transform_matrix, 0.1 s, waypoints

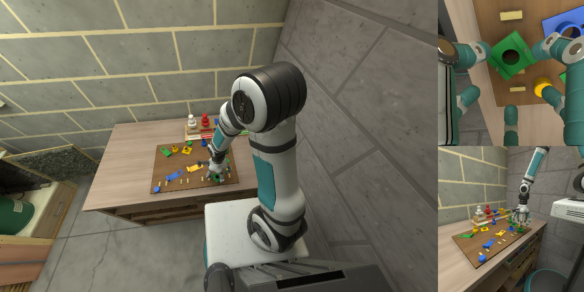R 381 140 98, 0 0 -100, 51 -86 1, 75, tips 0 -46 147, 44 -14 146, 27 37 146, -27 37 147, -44 -14 147. Base. Head -7 54. Camera 14 179 876, 58 -7 -81, -12 -99 0
matrix: 0.857 0.515 0.003 0.381 0.515 -0.857 -0.005 0.140 0.000 0.006 -1.000 0.098; gripper: 0.075; thumb: 0.000 -0.046 0.147; index: 0.044 -0.014 0.146; middle: 0.027 0.037 0.146; ring: -0.027 0.037 0.147; little: -0.044 -0.014 0.147
base: 0.000 0.000 0.000
head: -0.120 0.948

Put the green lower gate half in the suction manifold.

matrix: 0.857 0.516 0.002 0.381 0.516 -0.857 -0.004 0.140 0.000 0.005 -1.000 0.092; ring: -0.027 0.038 0.147; little: -0.044 -0.014 0.146
base: 0.000 0.001 0.000
